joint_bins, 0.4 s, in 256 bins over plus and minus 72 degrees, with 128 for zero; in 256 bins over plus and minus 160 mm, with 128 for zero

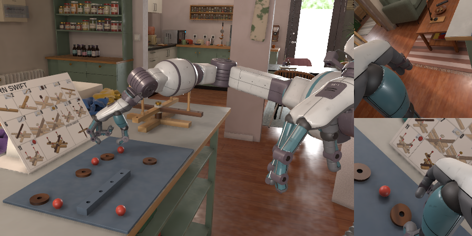R joints -23 101 61 102 66 -66 57, 757 -572 912, 3 2 -100, 88 -47 1, 33, tips 23 21 138, 24 95 139, 9 54 92. L joints 145 54 -75 132 82 -98 77, 586 138 1089, 0 0 -100, -100 0 0, 119, tips 21 14 152, 30 -130 154, 6 -130 154. Torso joints 274. Base. Camera 1025 494 1331, -43 -86 -28, -90 44 3

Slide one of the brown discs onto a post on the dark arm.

127 129 127 127 127 130 130 70 128 128 128 128 128 128 128 128 128 128 128 128 128 128 128 128 255 128 128 128 128 128 128 128 128 128 128 128 128 128
